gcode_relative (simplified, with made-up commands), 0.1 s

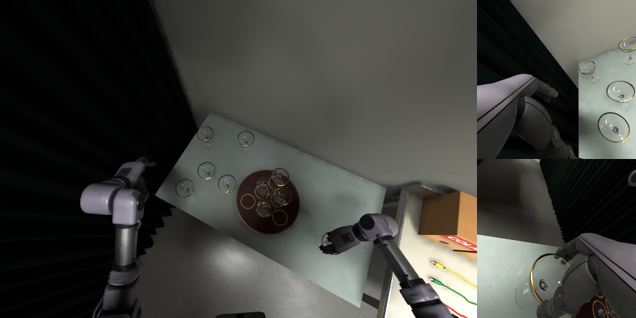R 153 -402 139, 0 -1 -100, -43 90 -1, 82, tips 15 2 125, 25 100 126, 5 97 126, -12 41 57, -27 39 53. L 418 320 338, 0 0 -100, -100 0 0, 96, tips 15 12 123, 26 -105 124, 5 -106 125, -11 -40 66, -27 -37 60. Base. Head -3 69. Camera 216 -3 1011, 36 -2 -93, -5 -100 0

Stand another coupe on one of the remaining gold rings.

T1 G91 G1 X13.2 Y19.3 Z2.8 A0.0 B0.1 C-1.0 S66.8
